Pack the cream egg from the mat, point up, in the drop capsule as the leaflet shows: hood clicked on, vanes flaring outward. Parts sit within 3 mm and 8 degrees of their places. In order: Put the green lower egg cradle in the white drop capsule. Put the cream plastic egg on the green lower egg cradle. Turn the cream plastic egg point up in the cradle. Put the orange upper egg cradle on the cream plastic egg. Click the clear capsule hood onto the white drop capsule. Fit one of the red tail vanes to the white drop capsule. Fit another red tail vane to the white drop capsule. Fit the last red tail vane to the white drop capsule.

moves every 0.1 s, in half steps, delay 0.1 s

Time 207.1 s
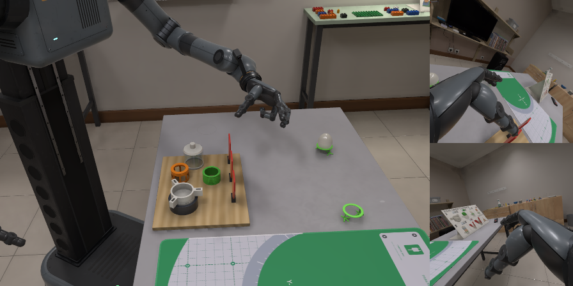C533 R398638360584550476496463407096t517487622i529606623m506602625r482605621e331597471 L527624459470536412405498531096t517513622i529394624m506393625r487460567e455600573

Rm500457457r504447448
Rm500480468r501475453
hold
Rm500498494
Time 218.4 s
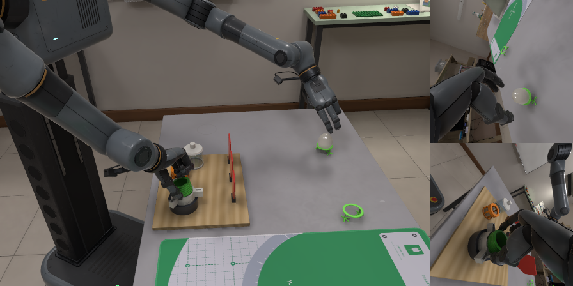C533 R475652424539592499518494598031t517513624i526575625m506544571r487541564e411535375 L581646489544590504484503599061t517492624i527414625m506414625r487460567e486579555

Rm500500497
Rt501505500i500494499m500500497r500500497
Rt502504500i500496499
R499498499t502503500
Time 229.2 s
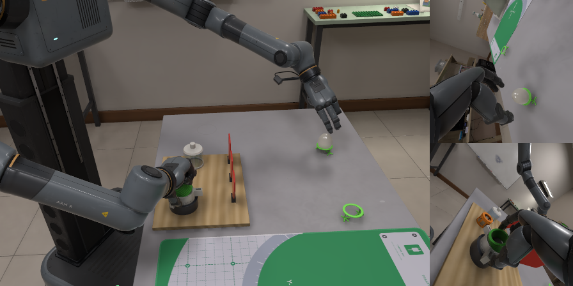C533 R475652423522592533519463591044t517505624i527587625m506544575r487540567e384582379 L581646489544590504484503599061t517492624i527414625m506414625r487460567e486579556

Re488538528
hold
R500500500
hold
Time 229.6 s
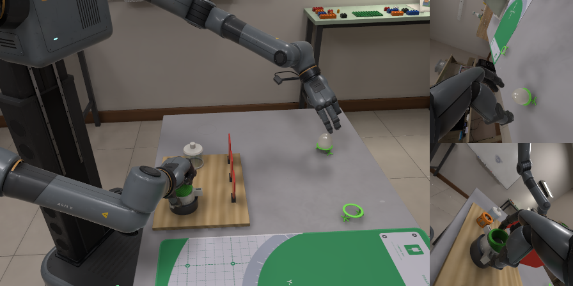C533 R475652423522592533519463591044t517505624i527587625m506544575r487540567e382590384 L581646489544590504484503599061t517492624i527414625m506414625r487460567e486579556

hold
R500498500497500497500
R499496501493500493500
R494496503488500487500
R494496505487498482500
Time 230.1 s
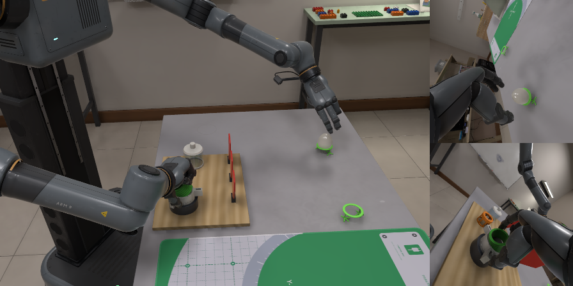C533 R475652423524592531519464592044t517505624i527587625m506544575r487540567e381589384 L581646489544590504484503599061t517492624i527414625m506414625r487460567e486579556

R493496504484496480500
R493494504482496478500
R493494504481498479500
R494496505481498479500
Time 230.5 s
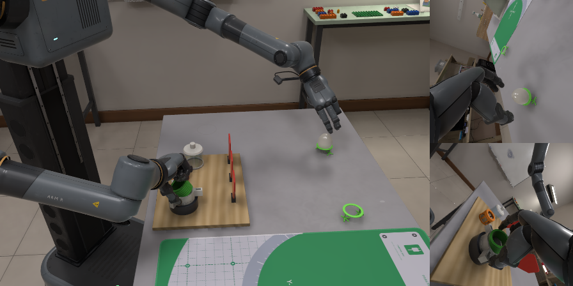C533 R474651423537590521512473596044t517505624i527587625m506544575r487540567e375588382 L581646489544590504484503599061t517492624i527414625m506414625r487460567e486579556

R493496504482496478500
R494496503482496478500
R494498503485498481500
R496498504488498484500
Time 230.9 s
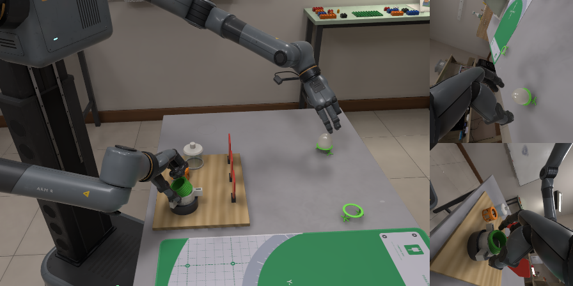C533 R473650424551585510507485599044t517505624i527587625m506544575r487540567e369587382 L581646489544590504484503599061t517492624i527414625m506414625r487460567e486579556

R497498503491498490500
R499498501495500494500
R499498501497500497500
hold
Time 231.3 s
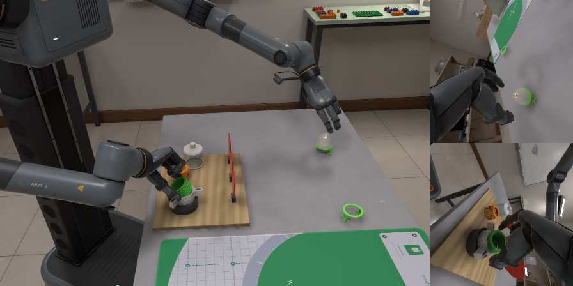C533 R473649424558581504505491600044t517505624i527587625m506544575r487540567e366587382 L581646489544590504484503599061t517492624i527414625m506414625r487460567e486579556

hold
Rt500501500i500499500
Rt500507500i499493500
Rt500510500i499490500
Rt500499500i500500499
